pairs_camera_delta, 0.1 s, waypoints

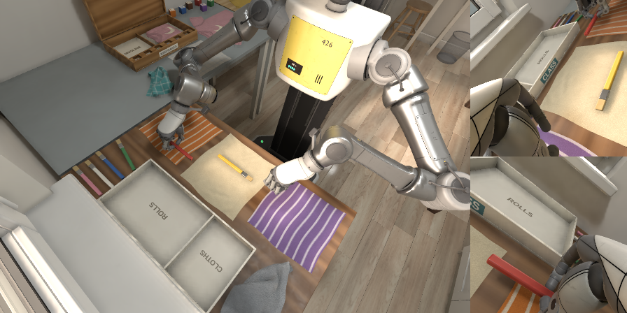R -227 -42 885, -6 56 83, -65 60 -46, 1, tips 18 39 123, 19 64 123, 7 48 69, -11 45 62. L 141 94 762, -6 56 83, 96 -19 20, 9, tips 17 -32 123, 18 -69 124, 7 -47 80, -11 -44 71. Base. Camera 774, 6 -56 -83

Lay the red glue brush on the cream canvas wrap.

R: position x=+58 y=+9 z=-1 rotation rx=+0.2 ry=+0.4 rz=+0.2 grip=-1 thumb thumb_x=-2 thumb_y=+5 thumb_z=-1 index index_x=+1 index_y=-4 index_z=-2 middle middle_x=+0 middle_y=+0 middle_z=+0 ring ring_x=+0 ring_y=+0 ring_z=+0 | L: position x=+23 y=+13 z=-14 rotation rx=-0.2 ry=+1.9 rz=+2.7 grip=-1 thumb thumb_x=+0 thumb_y=-1 thumb_z=+0 index index_x=+0 index_y=+0 index_z=+0 middle middle_x=+0 middle_y=+0 middle_z=+0 ring ring_x=+0 ring_y=+0 ring_z=-1 | base forward=+0 left=+0 turn_left=+0.0
